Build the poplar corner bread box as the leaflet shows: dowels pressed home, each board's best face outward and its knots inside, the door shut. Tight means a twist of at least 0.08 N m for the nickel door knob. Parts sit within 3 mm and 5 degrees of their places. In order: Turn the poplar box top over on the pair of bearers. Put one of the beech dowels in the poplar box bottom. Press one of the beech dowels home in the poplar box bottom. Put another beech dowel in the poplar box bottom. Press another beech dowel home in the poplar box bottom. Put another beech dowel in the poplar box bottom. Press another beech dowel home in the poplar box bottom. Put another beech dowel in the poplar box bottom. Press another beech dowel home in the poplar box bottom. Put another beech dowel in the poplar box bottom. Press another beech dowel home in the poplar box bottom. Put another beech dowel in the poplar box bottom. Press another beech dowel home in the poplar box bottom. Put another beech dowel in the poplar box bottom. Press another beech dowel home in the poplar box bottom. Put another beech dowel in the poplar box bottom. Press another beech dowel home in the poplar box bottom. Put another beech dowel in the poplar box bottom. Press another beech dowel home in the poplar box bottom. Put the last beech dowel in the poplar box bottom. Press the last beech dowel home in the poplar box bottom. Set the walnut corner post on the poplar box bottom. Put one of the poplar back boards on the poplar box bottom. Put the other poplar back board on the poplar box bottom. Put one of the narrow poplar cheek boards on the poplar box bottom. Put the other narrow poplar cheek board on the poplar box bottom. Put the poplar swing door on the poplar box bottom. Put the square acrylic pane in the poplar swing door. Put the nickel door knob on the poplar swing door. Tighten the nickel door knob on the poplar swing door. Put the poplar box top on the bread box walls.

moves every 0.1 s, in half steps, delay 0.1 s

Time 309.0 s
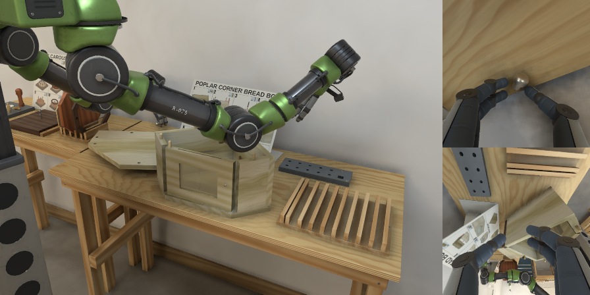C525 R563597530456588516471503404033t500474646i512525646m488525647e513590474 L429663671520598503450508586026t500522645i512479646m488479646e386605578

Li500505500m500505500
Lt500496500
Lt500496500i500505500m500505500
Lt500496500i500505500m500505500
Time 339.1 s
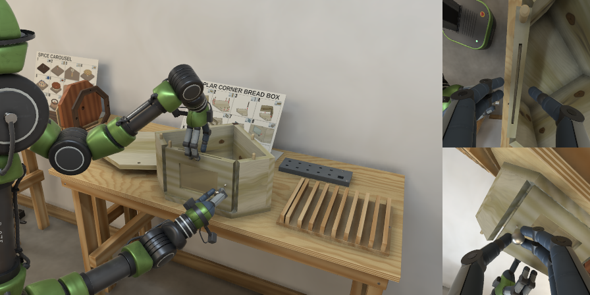C525 R501640475542500591430564532011t500486646i512515646m488514646e406639368 L486620500500600500541500591040t500529645i512472647m488472647e405606467

R503498516
hold
hold
hold
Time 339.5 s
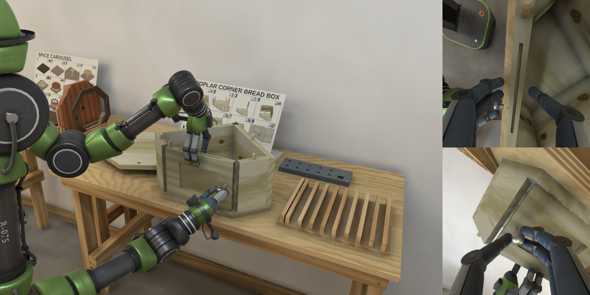C525 R503640478541500591430564532011t500486646i512515646m488514646e409640370 L486623500500600500541500591040t500529645i512472647m488472647e404608467

Lt500497500i500505500m500504500
Lt500496500m500505500
Lt500496500i500505500m500505500
Lt500496500i500505500m500505500
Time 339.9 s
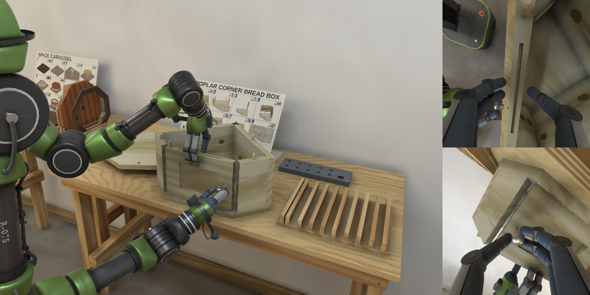C525 R503640478541500591430564532011t500486646i512515646m488514646e409640370 L486623500500600500541500591033t500526645i512476647m488475647e404608467

Lt500496500i500505500m500505500
Lt500496500i500505500m500505500
Lt500496500i500506500m500505500
Lt500496501i500506500m500505500
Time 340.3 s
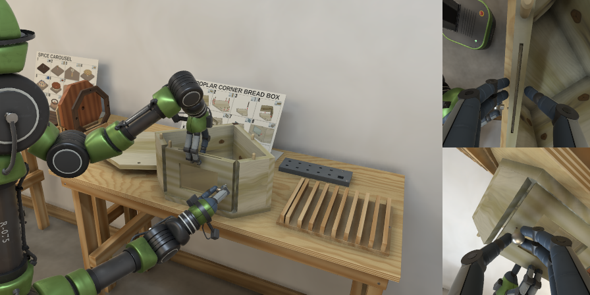C525 R503640478541500591430564532011t500486646i512515646m488514646e409640370 L486623500500600500541500591023t500521645i512481647m488481647e404608467

Lt500496501i500506500m500505500
Lt500496500i500506500m500505500
Lt500500499i500501500m500505500
Lt500495498i500504498m500502499
Lt500488495i500509496m500506497
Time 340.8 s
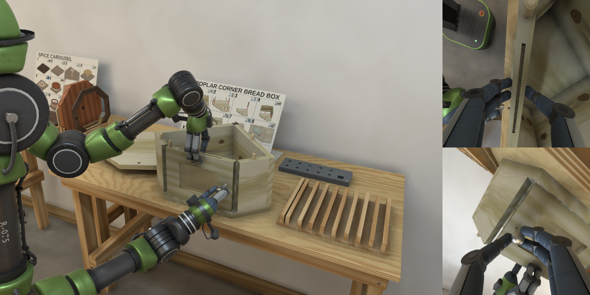C525 R503640478541500591430564532011t500486646i512515646m488514646e409640370 L486623500500600500541500591016t500519646i512486648m488486647e404608467

Lt500482493i500513495m500511495
Lt500482493i500514495m500512495
Li500514494
hold
Lm500513495
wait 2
R498496501
R499496504
R503494508498500501500
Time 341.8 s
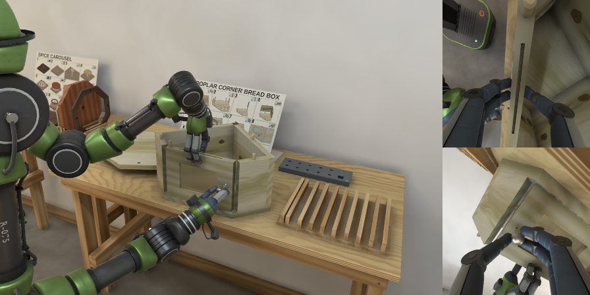C525 R503640478541500591430564532011t500486646i512515646m488514646e409640370 L486624500500600500541500591013t500517645i512486647m488486646e404608467

R504496511496500501500
R504496511
R504496511
R504496511
